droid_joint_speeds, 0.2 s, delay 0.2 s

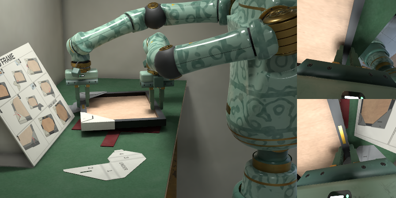R joints 95 15 -115 43 132 -84 133, 631 -201 45, -1 0 -100, 99 12 0, 20. L joints 78 -12 -90 79 106 -109 42, 372 -141 50, 0 -1 -100, -99 -12 0, 20. Torso joints 335. Base. Camera 457 1483 570, -3 -96 -29, -100 4 0

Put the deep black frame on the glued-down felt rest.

[0.02, -0.10, -0.04, 0.04, 0.03, 0.03, 0.47, 1.00, 0.00, 0.52, 0.01, 0.54, 0.01, -0.04, -0.32, 1.00, 0.000, 0.000, 0.000, 0.00]
